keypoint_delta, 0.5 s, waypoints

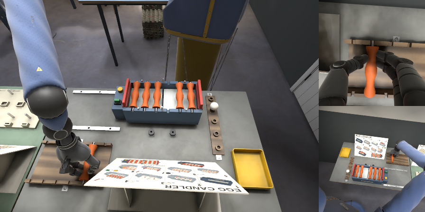R -309 708 173, -1 97 -23, -100 0 5, 18, tips 0 -20 176, 15 20 177, -15 21 178. Base. Camera 1570, -2 83 56, 100 2 0

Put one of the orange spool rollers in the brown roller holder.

R500501500496500501505499500t500500500i500500500m500500500 B500500500
